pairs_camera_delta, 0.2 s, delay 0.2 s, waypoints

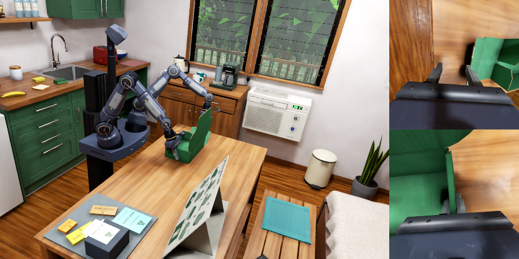R -101 167 1633, 29 92 27, -40 37 -84, 9. L 65 -11 1986, -17 98 11, -34 5 -94, 57. Base. Camera 899, 10 -89 -44

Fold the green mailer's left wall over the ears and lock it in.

R: position x=-1 y=+14 z=+5 rotation rx=-0.6 ry=+0.6 rz=-0.9 grip=-9 | L: position x=-15 y=+12 z=-36 rotation rx=-10.9 ry=-2.7 rz=+4.5 grip=+3 | base forward=+0 left=+0 turn_left=-0.1
